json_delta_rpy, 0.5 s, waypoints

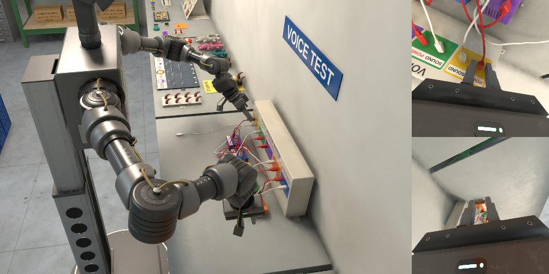R 453 -440 211, 26 23 -94, -96 19 -21, 24. L 659 198 134, 55 -24 -80, 4 96 -26, 22. Base. Camera 181 -1137 1086, 16 78 -60, 98 -20 0

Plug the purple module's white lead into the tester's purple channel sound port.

{"right": {"position": {"x": -0.8, "y": 0.1, "z": 0.3}, "rotation": {"roll": 0.0, "pitch": -0.1, "yaw": 0.0}}, "left": {"position": {"x": -29.4, "y": 11.4, "z": 28.0}, "rotation": {"roll": 3.7, "pitch": 1.0, "yaw": -5.8}, "grip": 0.22}, "base": {"forward": -0.1, "left": 0.0, "turn_left": 0.0}}
